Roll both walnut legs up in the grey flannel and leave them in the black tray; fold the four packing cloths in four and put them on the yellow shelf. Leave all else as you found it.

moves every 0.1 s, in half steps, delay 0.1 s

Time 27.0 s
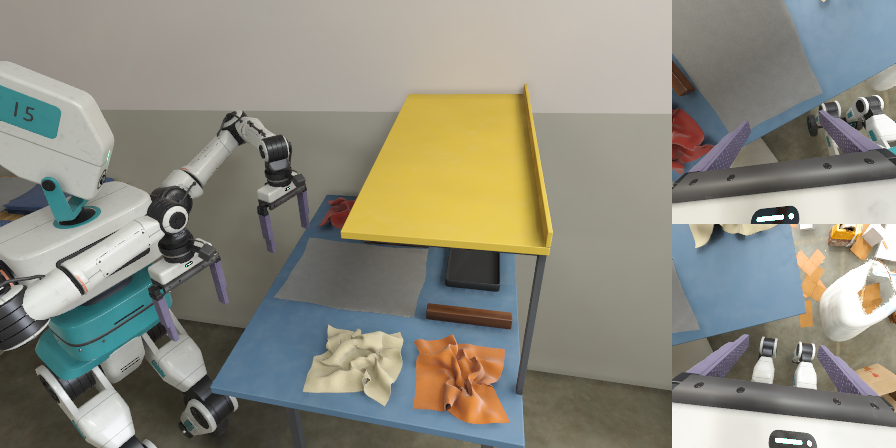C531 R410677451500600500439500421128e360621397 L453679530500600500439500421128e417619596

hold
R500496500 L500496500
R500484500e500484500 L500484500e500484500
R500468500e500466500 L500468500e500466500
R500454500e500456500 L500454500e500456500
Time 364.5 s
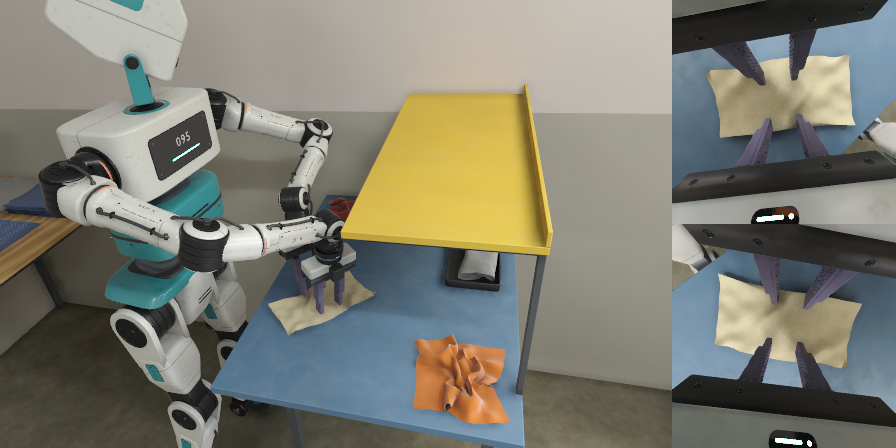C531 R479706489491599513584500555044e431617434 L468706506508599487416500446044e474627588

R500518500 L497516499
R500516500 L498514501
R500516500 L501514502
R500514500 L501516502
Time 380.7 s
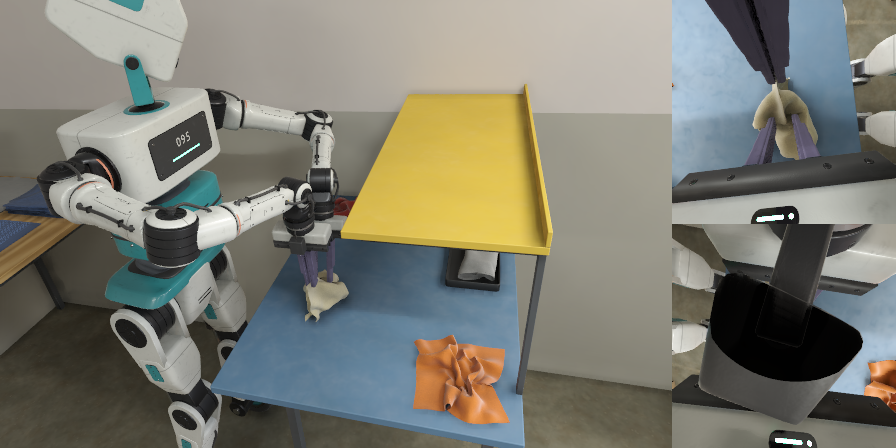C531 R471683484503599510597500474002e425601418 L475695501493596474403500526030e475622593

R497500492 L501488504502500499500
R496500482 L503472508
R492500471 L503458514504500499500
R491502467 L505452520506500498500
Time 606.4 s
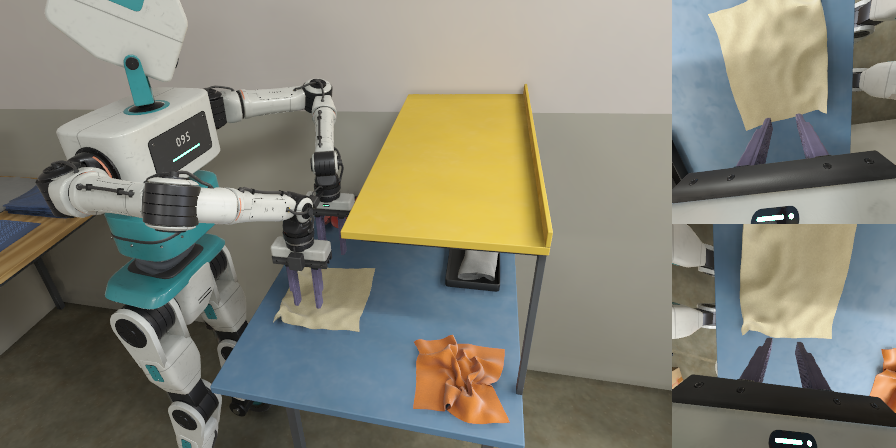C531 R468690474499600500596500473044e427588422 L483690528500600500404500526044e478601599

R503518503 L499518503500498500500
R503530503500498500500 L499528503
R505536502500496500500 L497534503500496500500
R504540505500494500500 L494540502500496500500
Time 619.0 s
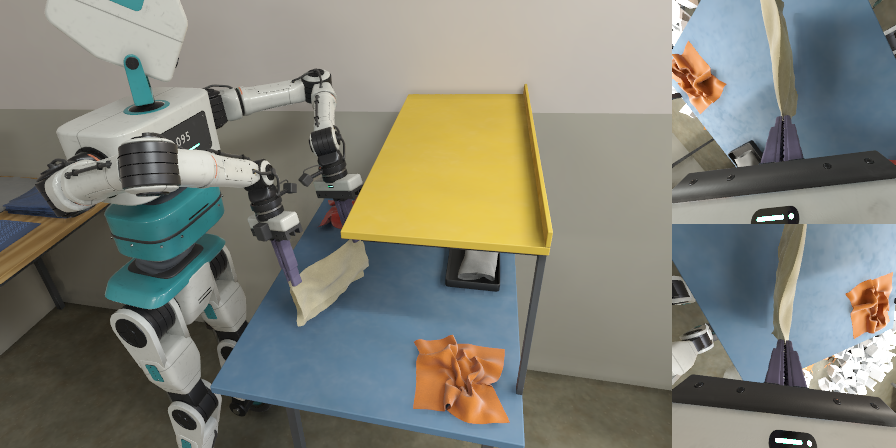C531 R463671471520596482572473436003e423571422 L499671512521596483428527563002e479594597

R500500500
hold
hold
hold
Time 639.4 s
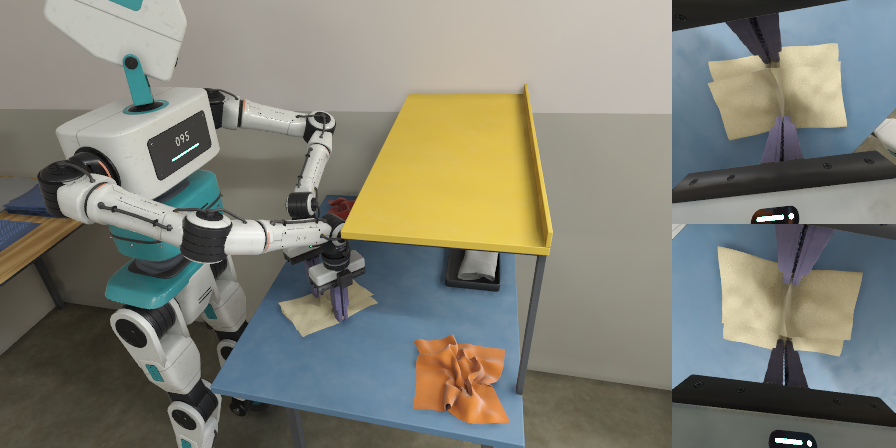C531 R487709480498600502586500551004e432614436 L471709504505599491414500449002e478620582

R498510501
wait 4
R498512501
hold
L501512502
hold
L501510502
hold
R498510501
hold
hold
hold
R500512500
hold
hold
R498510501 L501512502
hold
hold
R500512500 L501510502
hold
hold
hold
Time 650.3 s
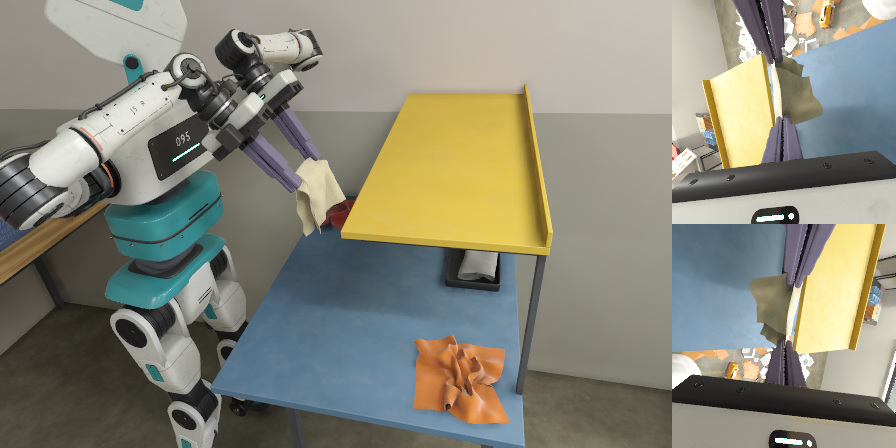C531 R475598451560580498577441478003e390565396 L483597479553580471423560521002e474561566

R509444497498500488500 L509446497496500489500
R511454496496500489500 L511454496496500489500
R513464495497500491500 L511462496496500489500
R516474497497500491500 L516474497499500490500
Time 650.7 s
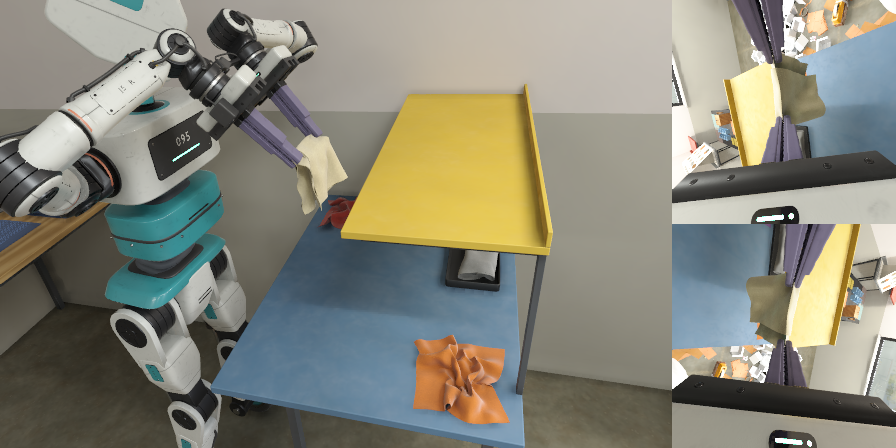C531 R477586450567574496572434480003e388561398 L485585478559575469427566520002e471556566

R518484496499500490500 L518484496499500490500
R523490494499500490500 L523492494497500492500
R529494492497500492500 L529494492497500492500
R537496489498500494500 L537496489497500492500
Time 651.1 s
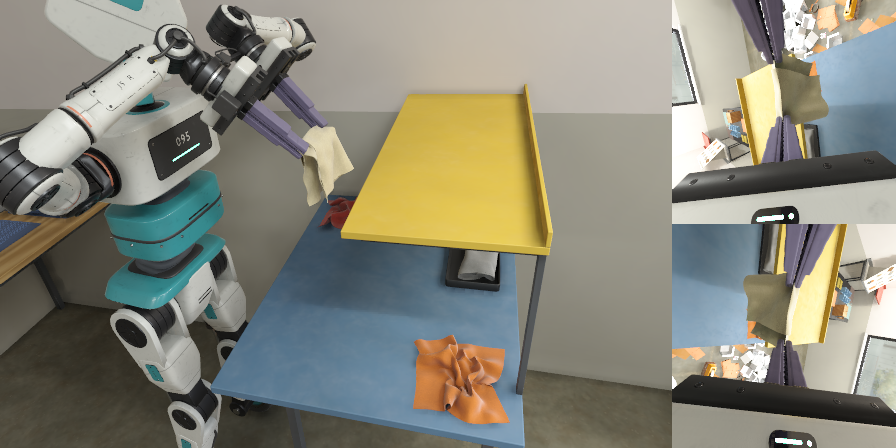C531 R481581449572570495568429481003e389561398 L489581477564570468432571519002e470555566

R542498487498500494500 L542498487497500492500
R549498487497500492500 L549498487498500494500
R554496485497500492500e515500507 L552496486498500494500
R556496485499500492500 L557496487497500492500
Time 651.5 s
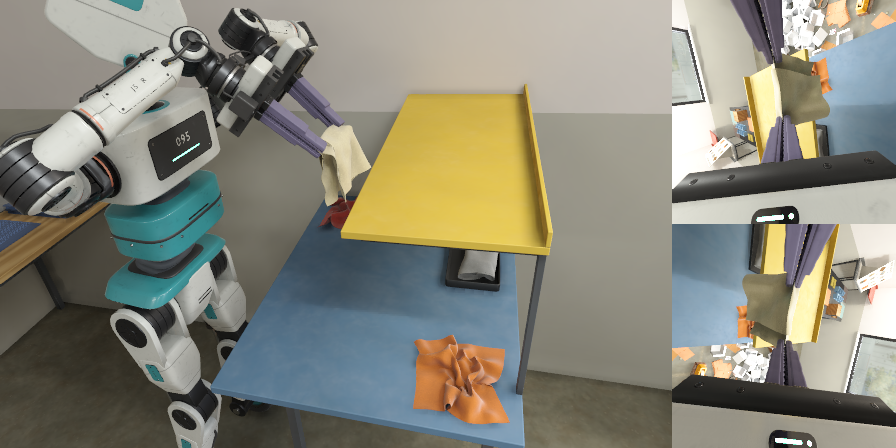C531 R490581447574567494565426482003e393562399 L498581474567567467435574518002e472557566

R558496484499500492500 L558496484497500492500e504506499
R560498483499500492500 L560498483497500492500
R560496483497500492500 L560496483497500492500
R560496483497500492500 L558498484497500492500
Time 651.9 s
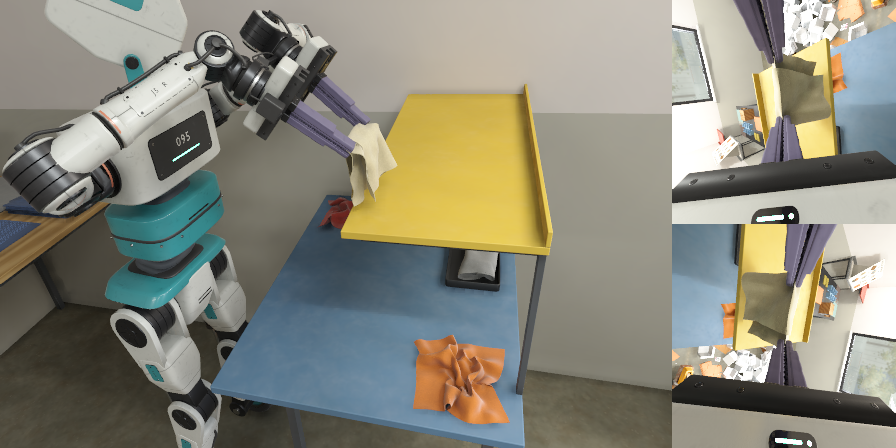C531 R503580443577563493561423483003e397563401 L510580471570563467439577516002e472559565

R558496484497500492500 L558496484497500492500
R554498483497500492500 L556498485497500492500
R550498487499500492500 L552500486497502492500
R549500487499502492500e520502514 L549500487
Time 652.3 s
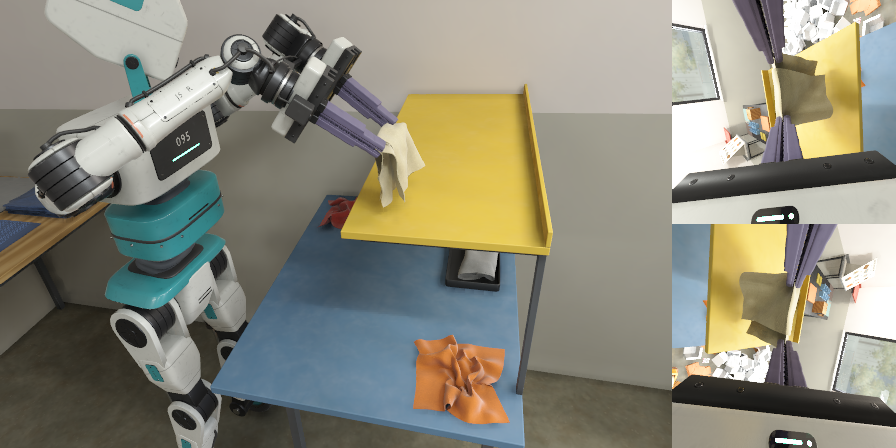C531 R515580440580559492558420484003e403565404 L523579468573559466442580515002e474562562

R549502487498500494500 L549500487498500494500
R549502487498500494500 L549502487
R548504485 L548504485498500494500e501506485
R549506487498500494500 L548506485500500494500
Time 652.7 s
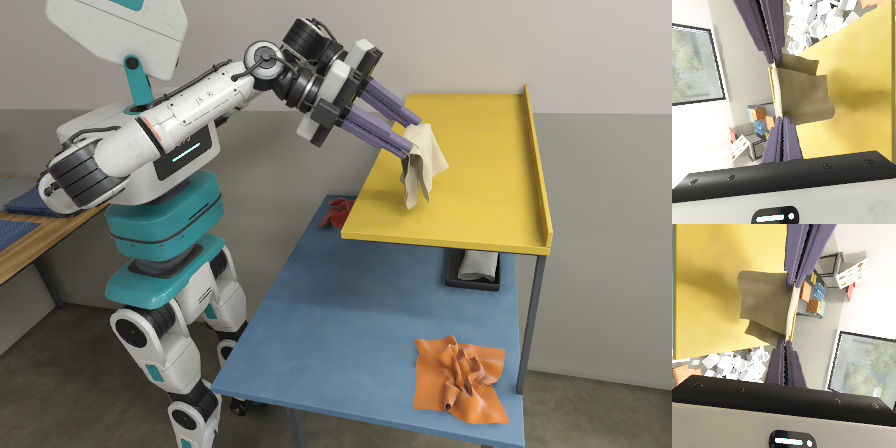C531 R526580437582556492554418485003e408566408 L534580465575556465445582515002e474565559

R547506488498500494500 L547506488498500494500
R544506487 L543506489499500496500
R540504488501500496500 L539506491499500496500
R529504492 L529504492499500496500
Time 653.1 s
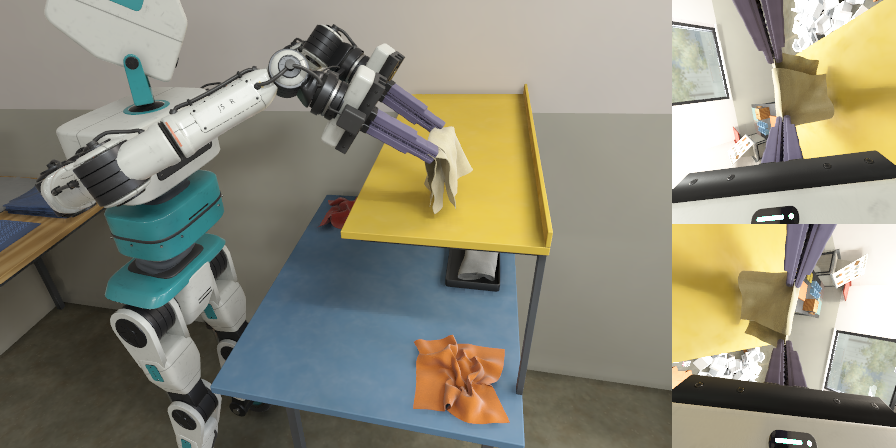C531 R537581434584554491553416486003e414568412 L544581462577554465448584514002e474567555

R520502495499500496500 L519502493
L509500497
R502500499
hold
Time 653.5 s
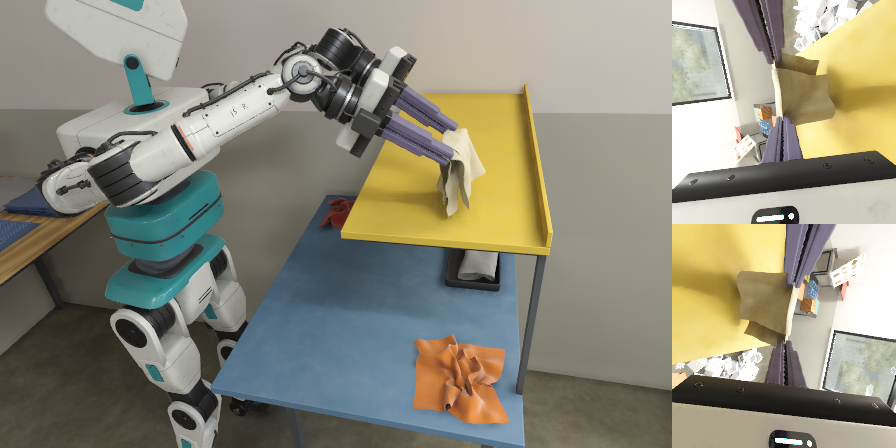C531 R541582433585552491551415486003e417570414 L549582461577553464449585514002e474568553

hold
hold
hold
R500498500
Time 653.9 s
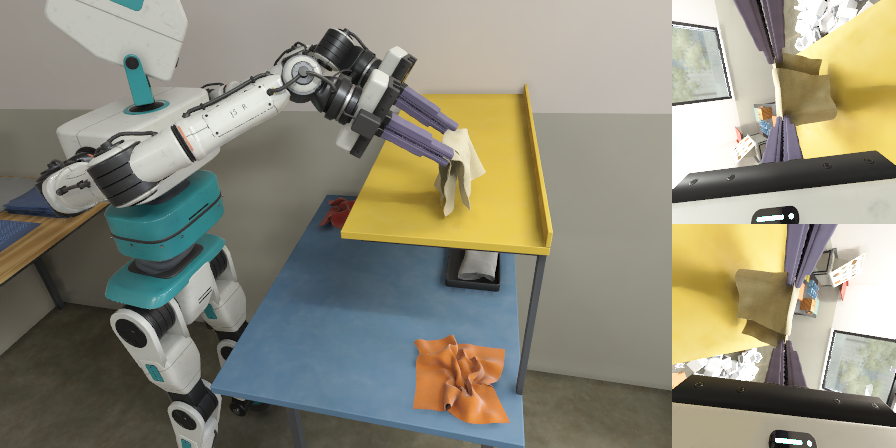C531 R541582433585552491551415486003e417570414 L549582461577552464449585514002e474568553

hold
hold
hold
hold
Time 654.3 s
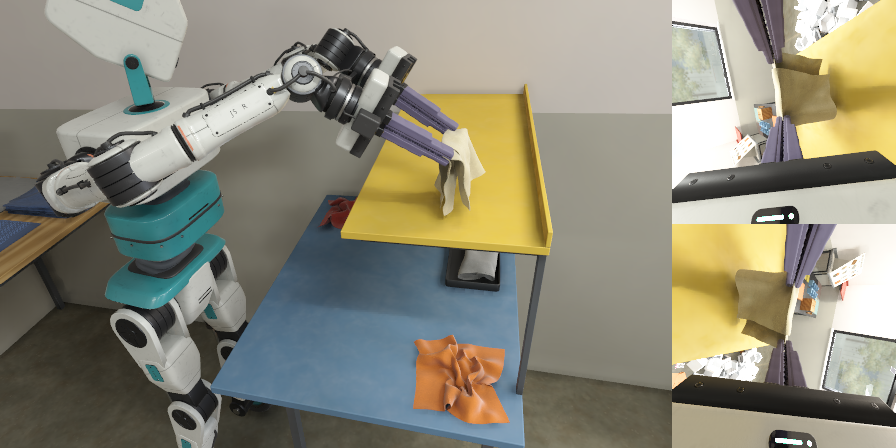C531 R541582433585552491551415486003e417570414 L549582461577552464449585514002e474568553

hold
hold
hold
R496502501 L496502501
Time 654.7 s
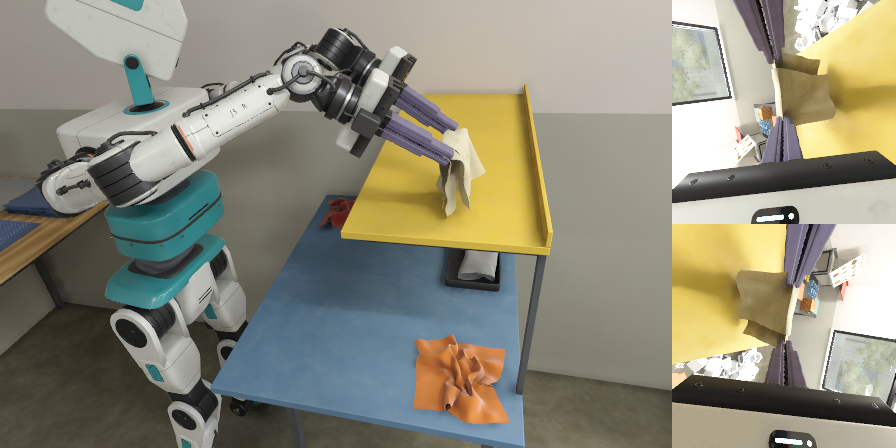C531 R541582433585552491551415486003e417570414 L549582461577552464449585514002e474568553

R491506503 L491506503
R484510503 L485512505
R480514505 L480514505
R479516505501500502500 L479516505
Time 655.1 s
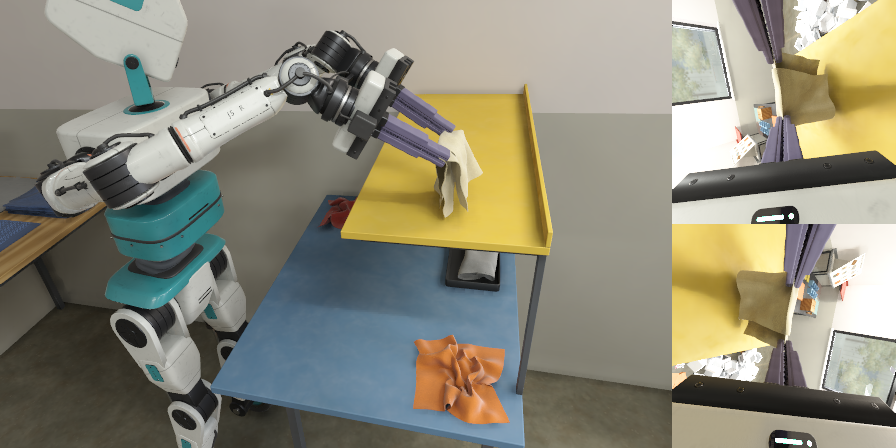C531 R539583434585552491551415486003e415570413 L547583461577552464449585514002e475568555

R477516506e484496484 L477516506
R475518507 L475518507
R473516507 L473518507
R471518508 L473518507e502496516
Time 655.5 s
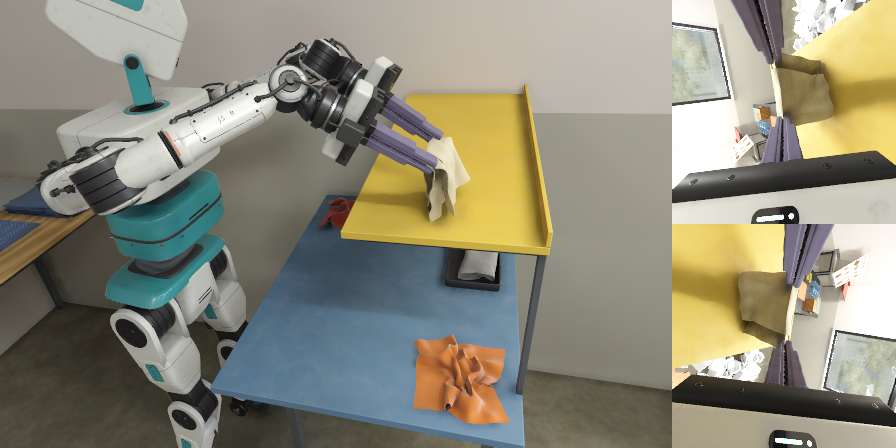C531 R535586435585552491551415486003e412570409 L542586462577552464449585514002e476569558

R471520508 L471518508
R473520507 L471518508
R473520507 L473520507
R473520507 L475522507
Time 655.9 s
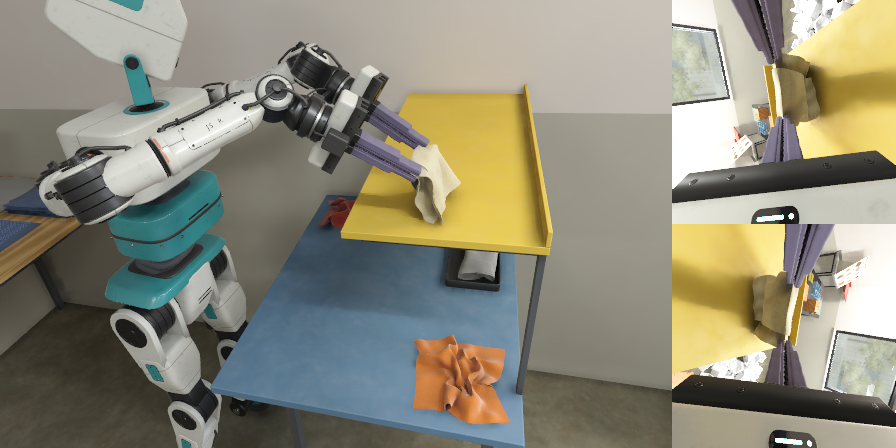C531 R528591437585552491551415486003e408571405 L535590464577552464449585514002e477569562

R475522507 L475522507
R475524509 L475522507
R475524507 L475524507
R475522507 L475524507
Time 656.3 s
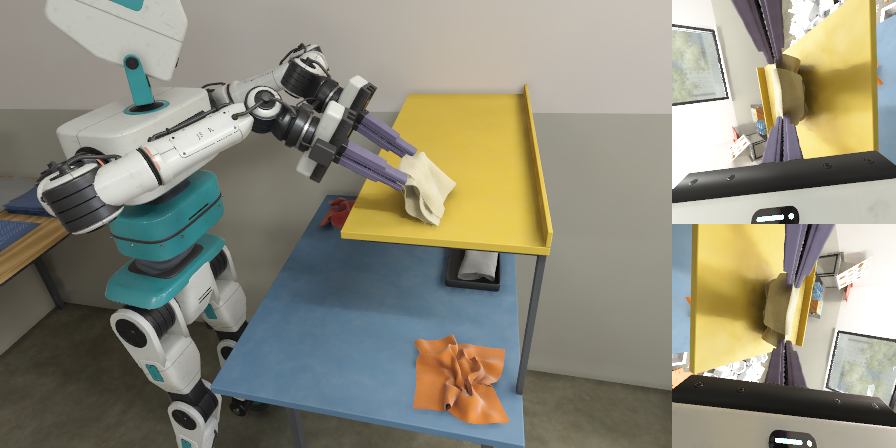C531 R522595438585552491551415486003e405573402 L530595466577552464449585514002e478571564

R477522506 L477522508
R477522506501500502500 L477522506
R477522506 L475522507501500502500
R475520507501500502500e487498492 L475522507501500504500
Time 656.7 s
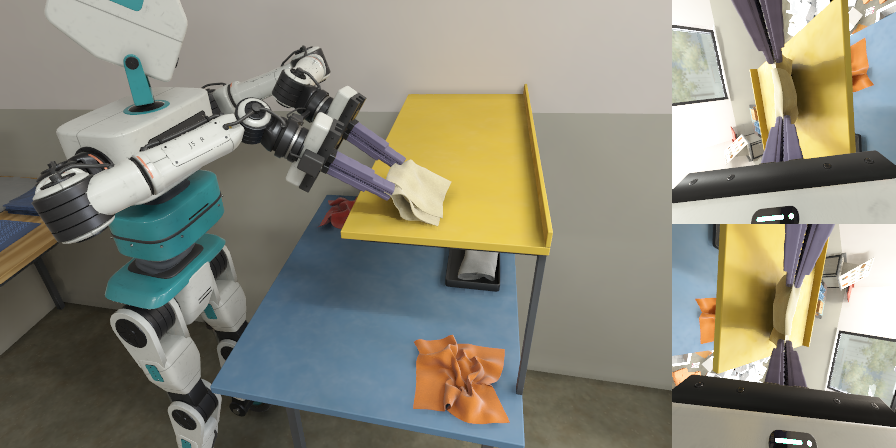C531 R517600440584553491551416485003e402575399 L525600467577552464449585514002e478572566

R475520507501500504500 L477520506
R477518506 L477520506501500502500
R479520505 L479520507501500502500
R481518507501500502500 L481516507
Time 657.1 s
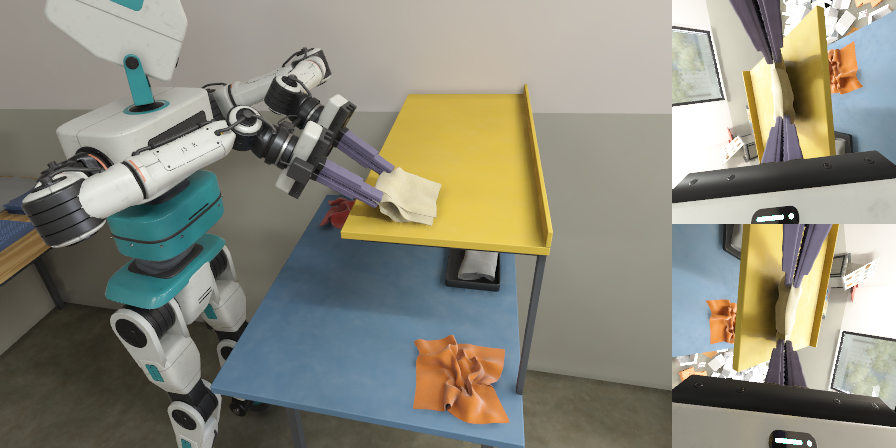C531 R512604441583554492553417485003e399575397 L519605469576554464447584514002e479573567

R483514506 L482512504501500502500
R484510503 L484510503e497494499
R488508502 L488508502
R492506503 L492506501
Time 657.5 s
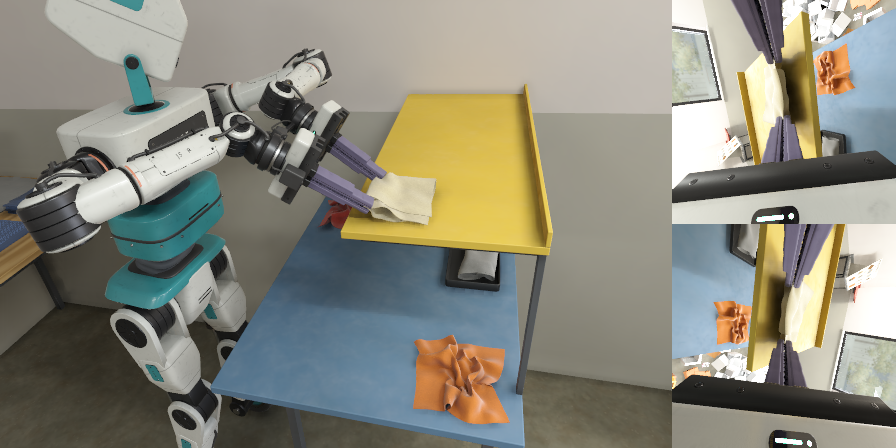C531 R508608442583555492554417485003e398577396 L515608470576555465446583514002e479573567

R496504501 L496504501
L498502501
hold
hold
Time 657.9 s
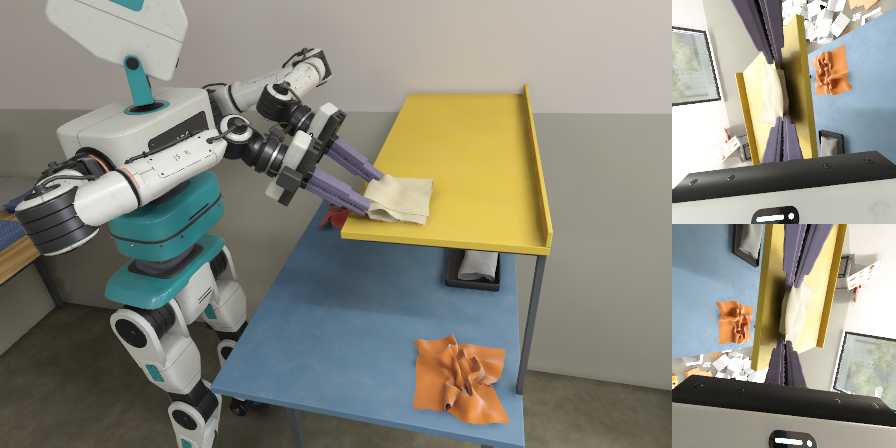C531 R507609442583555492554417485003e397577395 L514609470576555465446583514002e479573567

R502498499498500501514 L502500499502500499514
L504498499
hold
R501500502
